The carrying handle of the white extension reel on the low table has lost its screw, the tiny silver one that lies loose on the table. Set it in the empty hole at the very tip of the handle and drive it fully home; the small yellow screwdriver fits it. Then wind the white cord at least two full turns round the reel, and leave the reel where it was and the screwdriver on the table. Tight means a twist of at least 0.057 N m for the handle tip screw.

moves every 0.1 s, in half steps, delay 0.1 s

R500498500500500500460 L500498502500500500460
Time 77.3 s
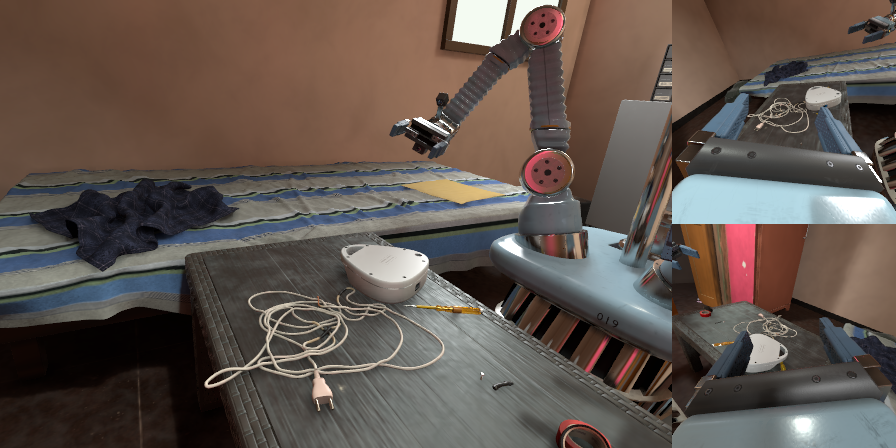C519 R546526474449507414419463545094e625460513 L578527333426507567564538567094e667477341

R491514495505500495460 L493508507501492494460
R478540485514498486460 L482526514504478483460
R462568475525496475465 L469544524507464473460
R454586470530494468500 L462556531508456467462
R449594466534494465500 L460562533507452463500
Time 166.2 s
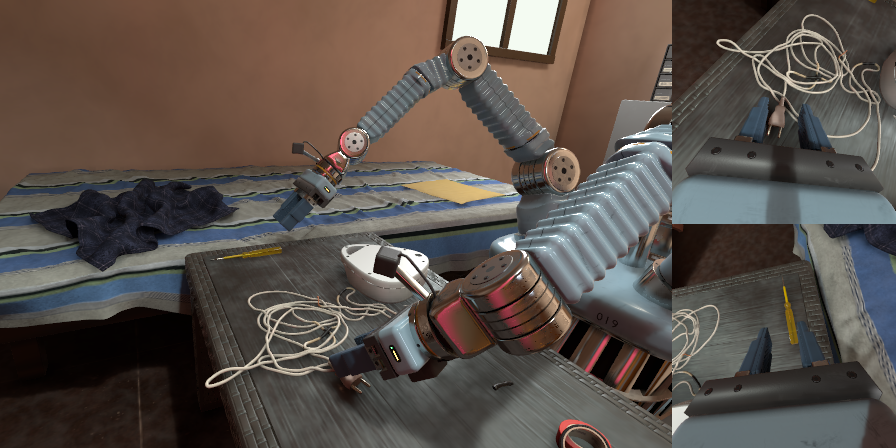C519 R475572450437571468455500589038e572482493 L510583354445567550567500574043e606513361

L500524498500504502460
L500514500500500502460
L502502500500500500464
hold
L500498502500500500500
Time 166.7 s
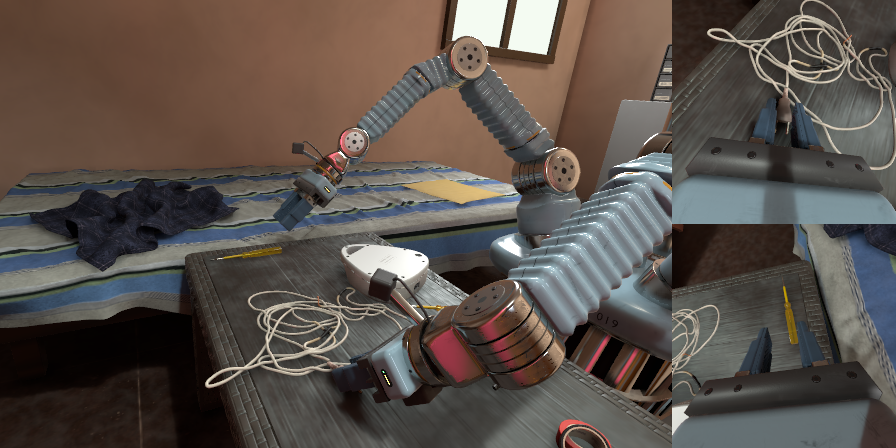C519 R475572450437571468455500589038e572482493 L510588354446567551569500572024e606516360

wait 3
L502494500
L502482500
L500468502500498500500
L503462510500488500500
L506470517500476500500
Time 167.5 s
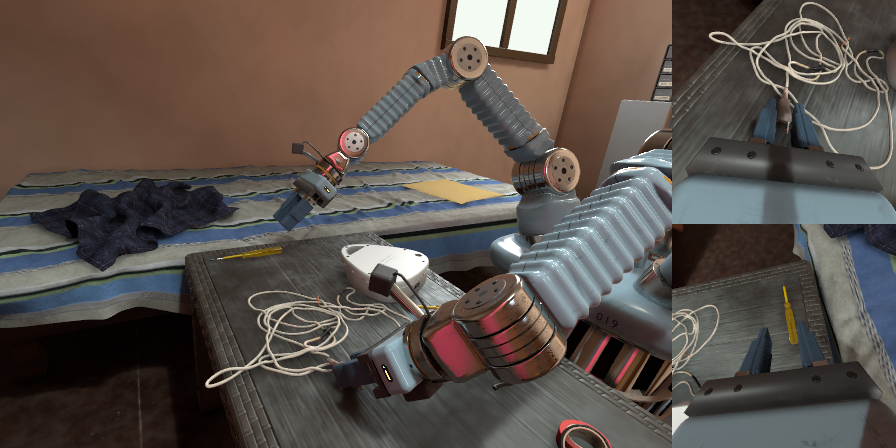C519 R475572450437571468455500589038e572482493 L510585354446567551568500573024e606512361

L509480525500462502500
L512490529500454500500
L514494532500450500500e525428539
L516494532500450500500e525438537
L516494532498450500500
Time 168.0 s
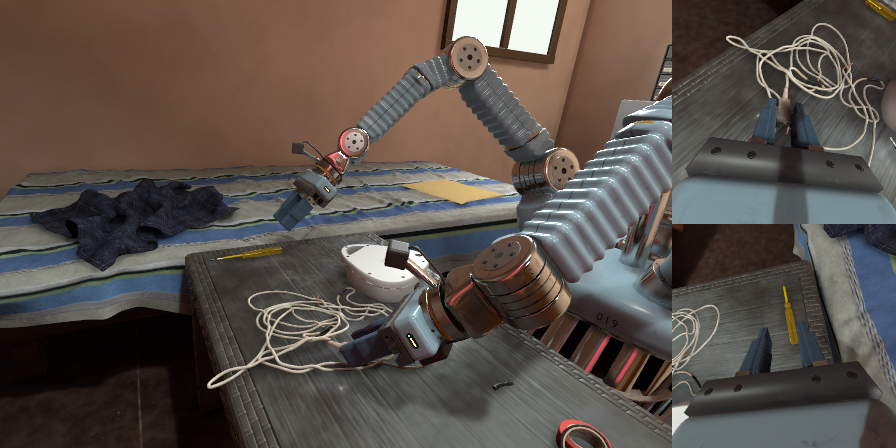C519 R475572450437571468455500589038e572482493 L512582360432566530540500591024e613494369

L516496530500450500500
L518500532500454498500e507468554
L520502530500456498500e493474600
L518498532500454498500e484482641
L518496528500450500500e486492657
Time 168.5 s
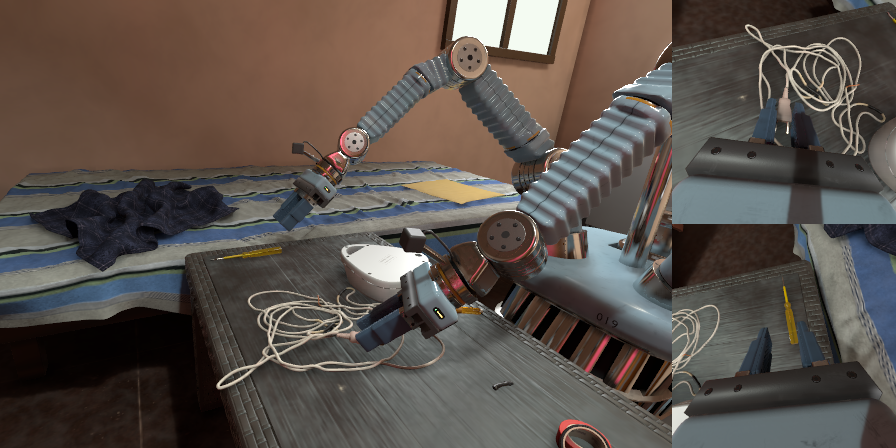C519 R475572450437571468455500589038e572482493 L516582368426567503503500600024e615486385

L518494528498450500500e489508667
L516494528498450502500e495522666
L511500525498458502500e496536642
L508510517498470502500e494542608
L505520509498484502500e491542568
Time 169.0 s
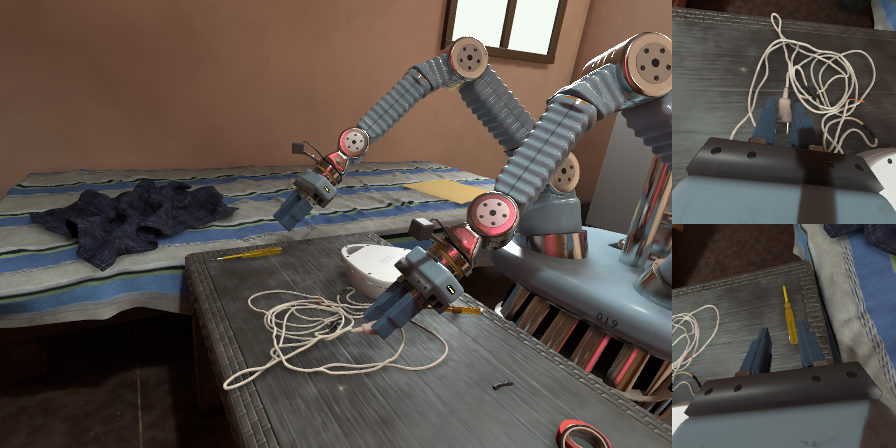C519 R475572450437571468455500589038e572482493 L520583375431568474465500594024e614490418

L502524504498494502516e487536538
L500520502500498502500e488526518
Le493514507
hold
hold
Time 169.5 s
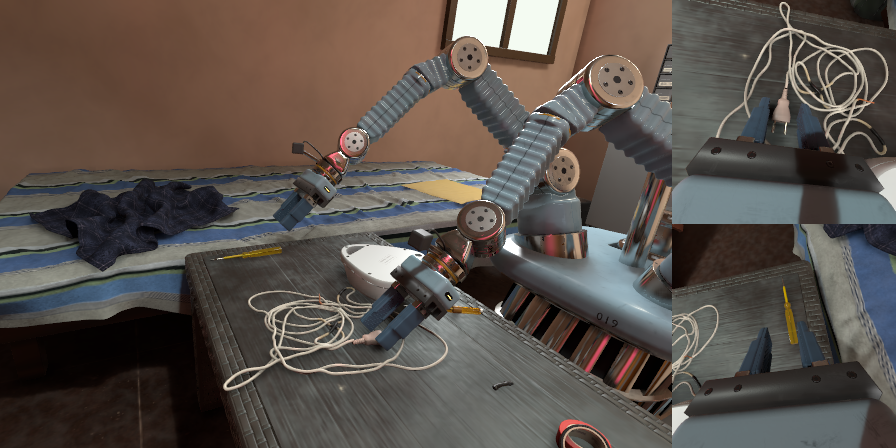C519 R475572450437571468455500589038e572482493 L520588375431567472462500592040e612495424

hold
hold
L502482500
L502460500e515476490
L502442500e522462481
L502438498e525456475
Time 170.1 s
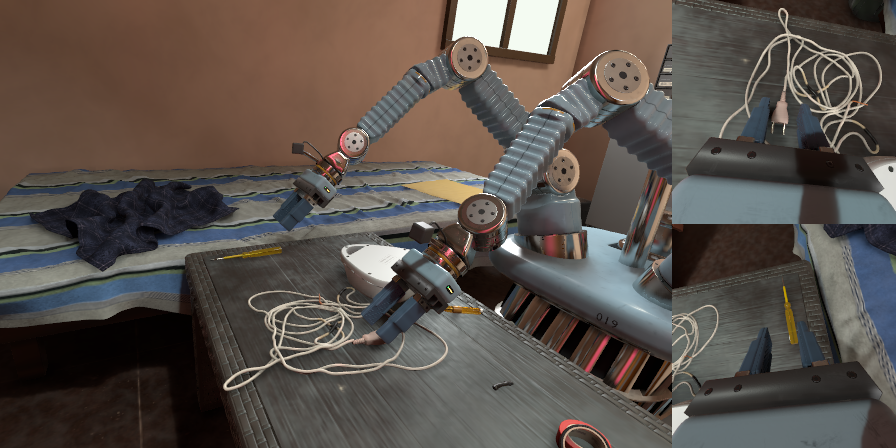C519 R475572450437571468455500589038e572482493 L520580375431567472462500592040e615491422

L500452498
L500474498
hold
hold
R513492492517484504476 L521476487
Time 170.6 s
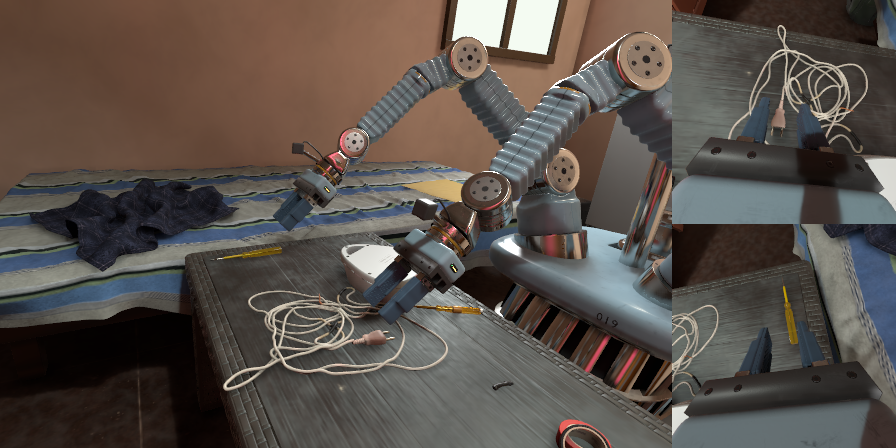C519 R475572450437571468455500589038e572482493 L520576375431567472462500592040e617487419

R524488485536468510500 L543454470500500500477
R535482477550452514500 L564440451
R537482477557446517500 L573446440500502498500
R537482475561442516500 L580462431499506496500
R539482473563442516500 L583474425501506496500
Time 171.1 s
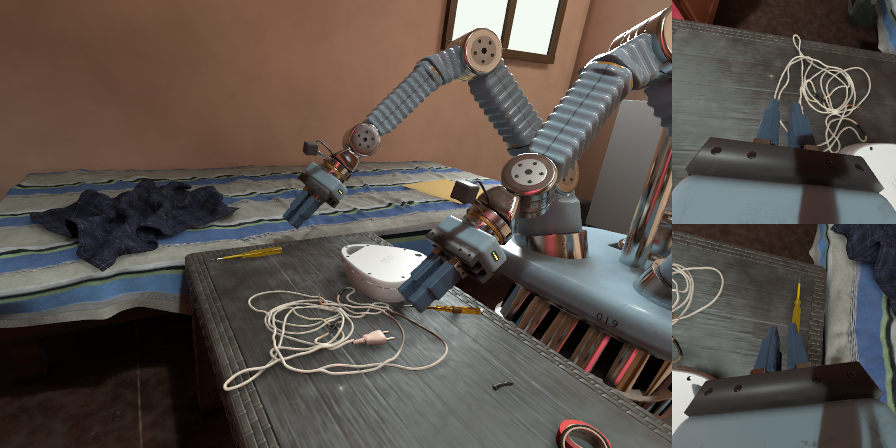C519 R482569446440575473429465561014e578476483 L534566364431567473463500593017e627474411

R539482475563442516500 L587484420501508496500
R539482475562442514500 L587486422501508496500
R539482475560440512500 L589486420501508496500
R539480473560440512500 L585486423502508498500
R539480477558440511500 L574488432502506498500
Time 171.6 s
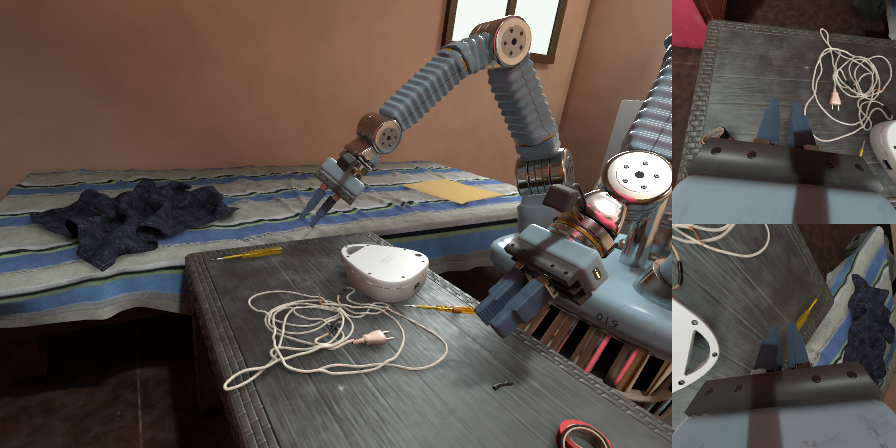C519 R492565439441579484421439490014e587471472 L556562344431570478470500595017e640465393

R539482475560440508500 L560490446502504498500
R539482477559438507500e523490487 L536492467
R539482475559438505500
R545478472567428504500
R550476467575420502500
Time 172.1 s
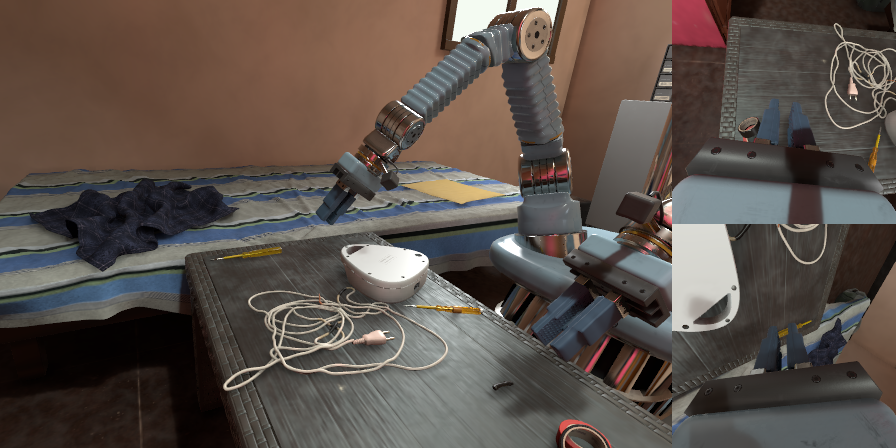C519 R502561432443582495448459425014e593468468 L562562338432570480471500596017e646463385

R549478470573422501500
R539482475563436500500
R526488483544454500500 L502498502
R516492486528470498500
R514500484526470495500
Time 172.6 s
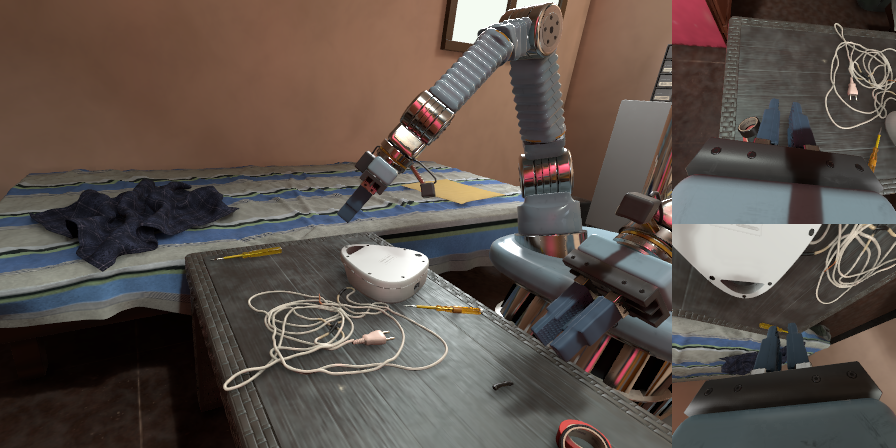C519 R509558428443582504486495401014e596467466 L562562338432570480471500596017e646463385

R515506476533460492500
R523512461551438487500
R528516452566420483500
R530516450568416481500
R526514454564422482500
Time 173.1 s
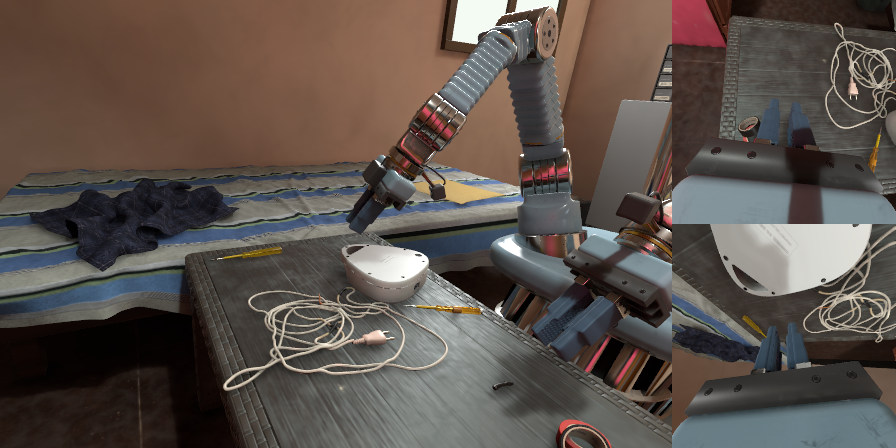C519 R514561419449585512537534414014e592471461 L562562338432570480471500596017e646463385

R523512459556430483500
R523512461552432481500
R521512463550434481500
R523510461550434480500
R523510461550434478500
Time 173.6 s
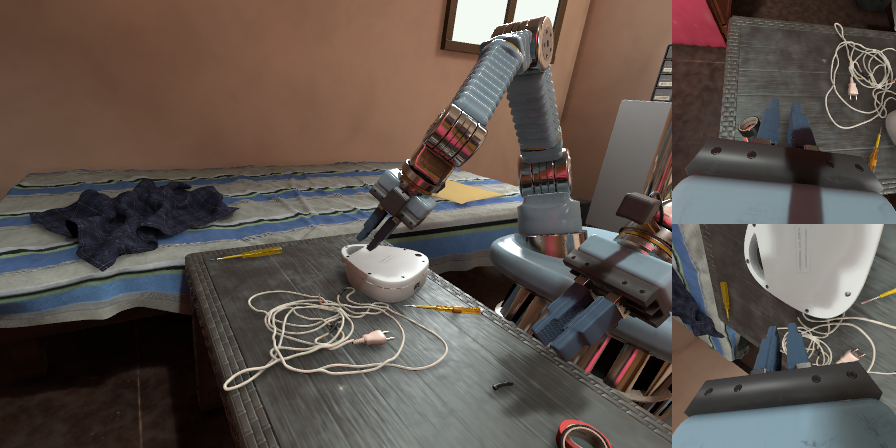C519 R519565409453585522579552468014e589477453 L562562338432570480471500596017e646463385

R521512461547434476500
R521512463547434474500
R521512461547434472500
R523510461547434472500
R523512463547436472500
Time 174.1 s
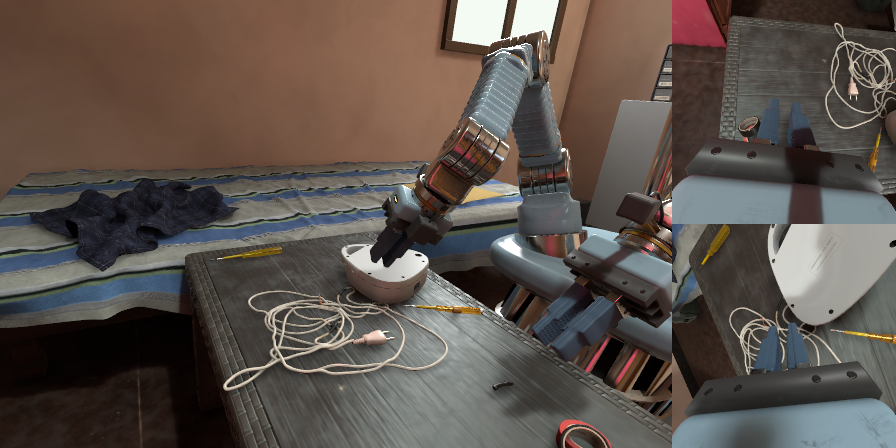C519 R524568399457585531589532533014e585485445 L562562338432570480471500596017e646463385

R522514465543440474500
R518518467539446475500
R513524476530458482500
R508532485521470487500
R505540493511484495500
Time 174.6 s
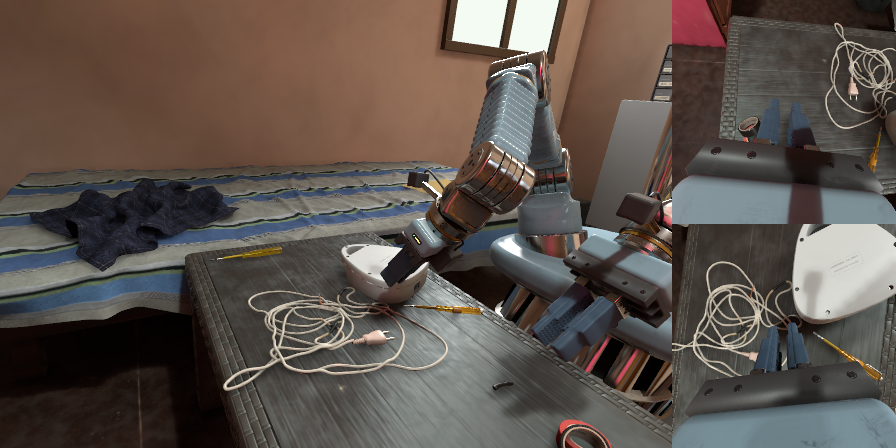C519 R528574393458582539571502571014e584494436 L562562338432570480471500596017e646463385

R502546498
R500542500
R500534500
R502518502
hold
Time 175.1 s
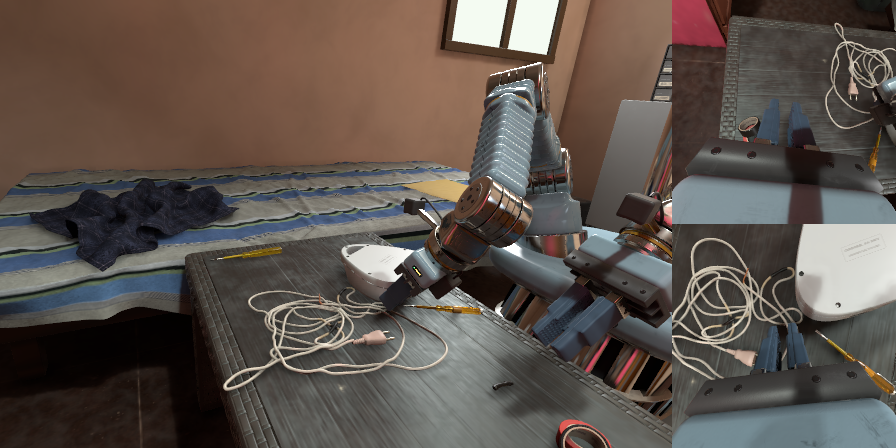C519 R528583392458582540569500573014e583498434 L562562338432570480471500596017e646463385

hold
R500496500
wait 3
R500498502 L500496502
hold
hold
R500496502 L500496502
hold
hold
R500508502
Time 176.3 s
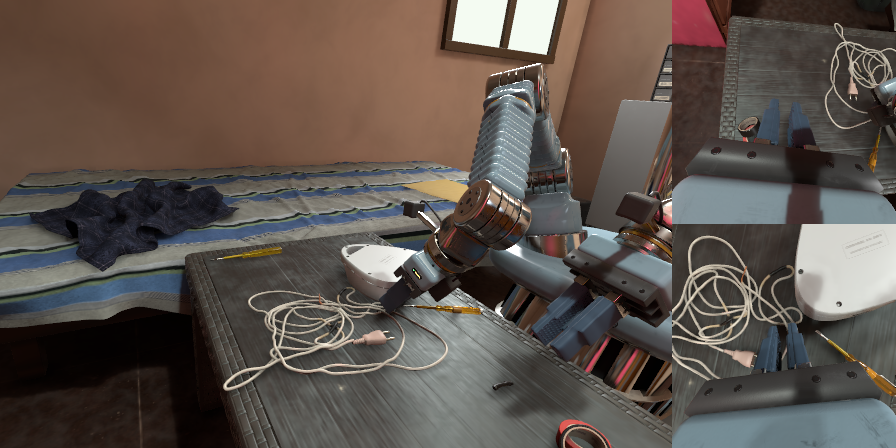C519 R528583392458582540569500573014e583498434 L562562338432570480471500596017e646463385

R500518502
R500526502
R500524502
R500516502
hold
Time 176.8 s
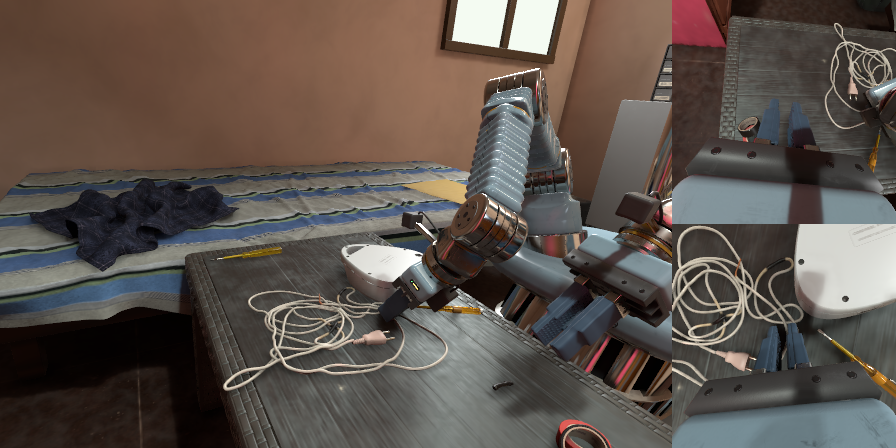C519 R528588393458582540569500573014e582500433 L562562338432570480471500596017e646463385

R502500500500500500486
hold
hold
hold
R500500502
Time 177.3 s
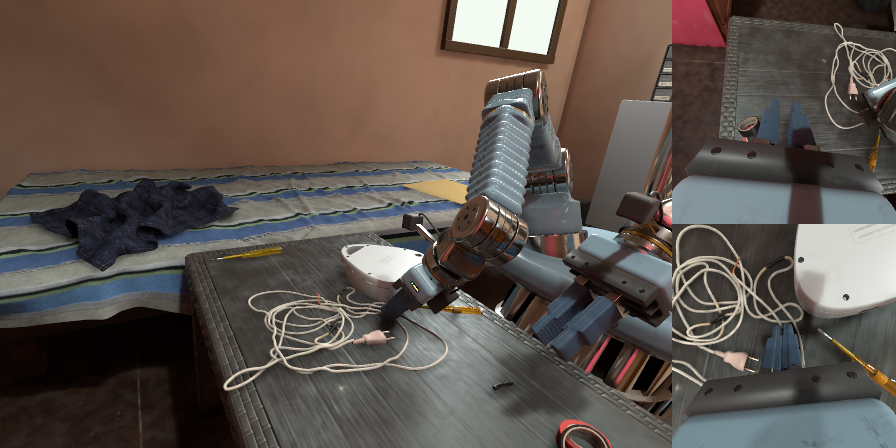C519 R528588392458582540569500573003e582501432 L562562338432570480471500596017e646463385

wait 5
R500482502498500500500
R500462500496504501500
R499440496487516508500 L500496502
R501430492478532517500
R498422488465548527500
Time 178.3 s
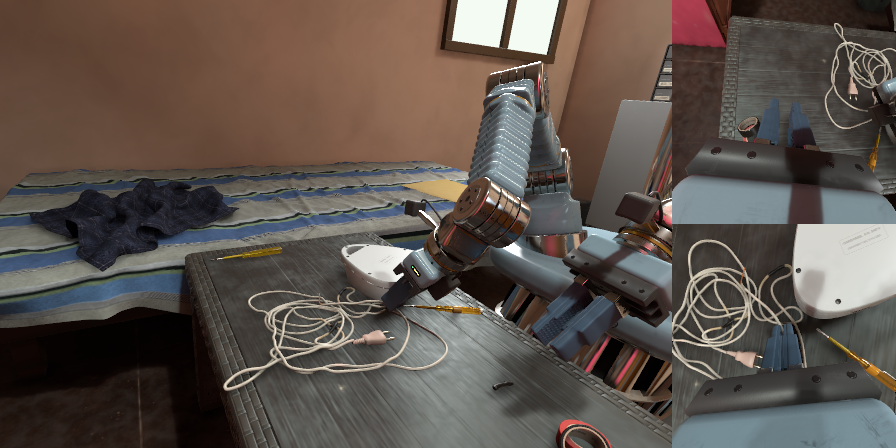C519 R528580392458583537575509565003e584496435 L562562339432570480471500596017e646463385

R498416486458558532500
R498416484456560532500
R498420486459556527500
R498428496463550525500
R497432510463548523500
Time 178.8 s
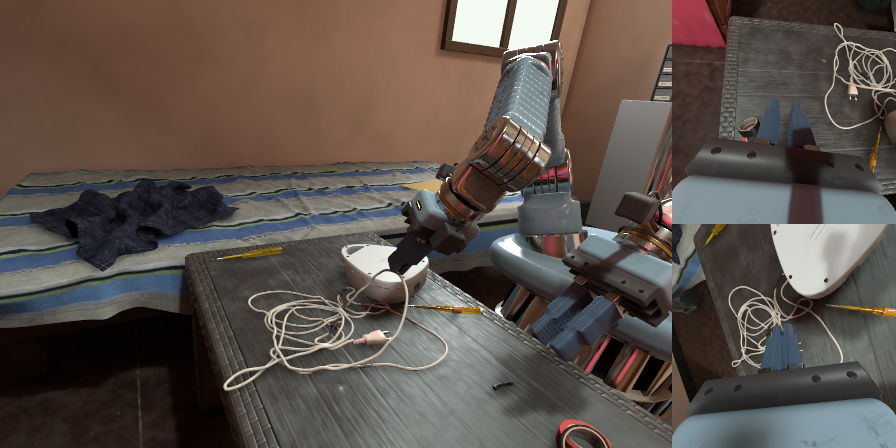C519 R528561388453583530588543518003e590486438 L562562339432570480471500596017e646463385

R495438539458552521500
R492444564454556522500
R490450582452558522500
R489454588454560520500
R490452592452562518500
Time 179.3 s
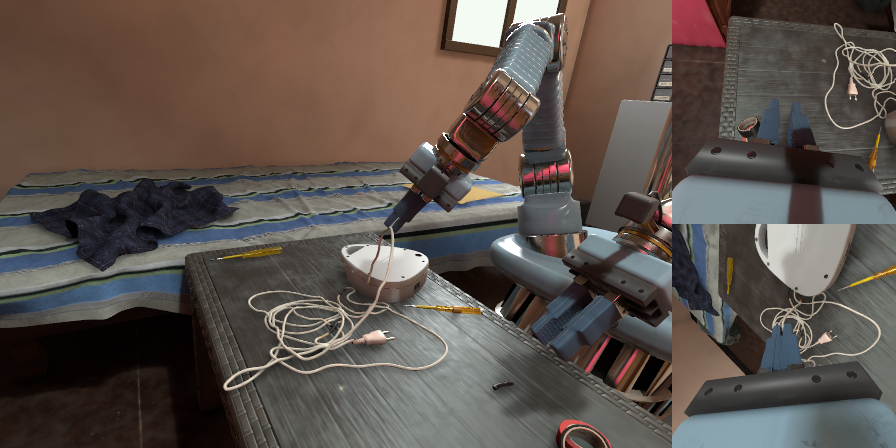C519 R526549402449584521574555462003e596472454 L562562339432570480471500596017e646463385

R488454596448564519500
R489466588452556518500
R492482580459550513500
R492494580459550511500
R489502590455554510500
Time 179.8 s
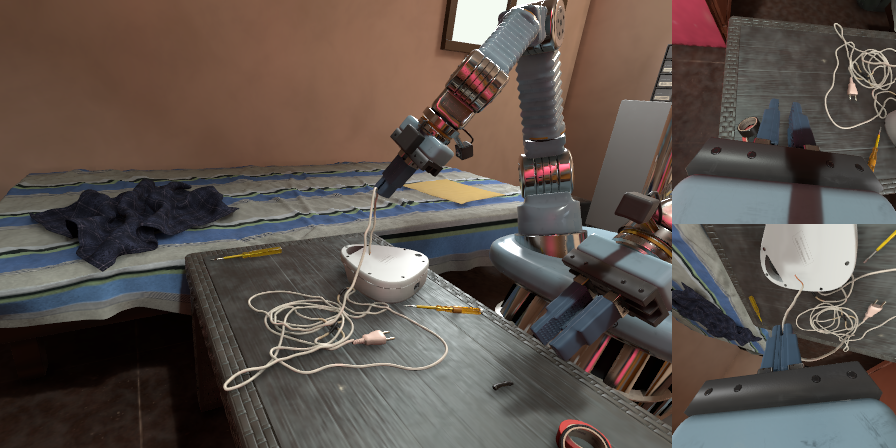C519 R523543423446583513539539416003e601463472 L562562339432570480471500596017e646463385

R488506598449558511500
R489508600447560511500
R491506586453552510500
R493502567465540509500
R497500541480524505500
